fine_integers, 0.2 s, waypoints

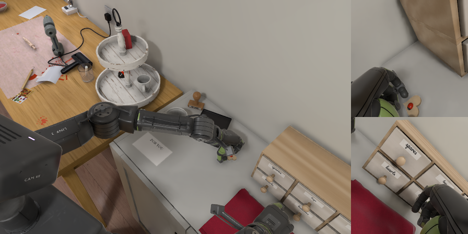R 376 -429 912, 21 -13 -97, 94 -24 24, 26, tips 16 18 107, 16 75 108, 6 43 74, -10 40 66, -22 39 59. L 566 -236 841, -6 -17 -98, -93 37 -1, 21, tips 17 -22 106, 17 -70 108, 6 -44 68, -10 -41 60, -21 -40 55. Camera 29 -353 1667, 54 36 -76, 55 -83 0
37635,-42852,91241,23000,17715,1253,2604,1637,1826,10653,1630,7547,10789,603,4314,7416,-960,4027,6616,-2163,3933,5931,56555,-23559,84126,16713,-24811,1708,2051,1664,-2151,10644,1680,-7042,10770,603,-4364,6833,-1029,-4085,6037,-2132,-4010,5468

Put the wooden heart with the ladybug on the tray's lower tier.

37640,-42864,91231,23001,17716,1258,2616,1641,1812,10731,1627,7552,10784,603,4315,7427,-1001,4047,6587,-2148,3933,5935,56515,-23615,83967,16712,-24809,1705,2371,1632,-2068,10643,1632,-7382,10808,603,-4364,7333,-1029,-4185,6337,-2132,-3910,5868
